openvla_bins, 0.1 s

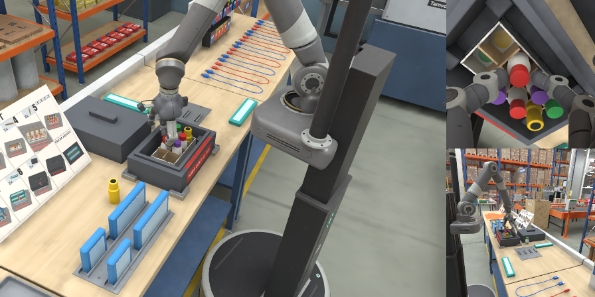R -195 -43 1386, -13 76 64, -38 -63 67, 29, tips 0 -28 176, 30 96 176, 0 24 177, -30 95 176. Base. Camera 965, 12 -78 -61

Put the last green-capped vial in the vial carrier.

127 118 127 129 128 128 78 128 128 128 128 132 125 128 128 128 128 132 125 128 128 128
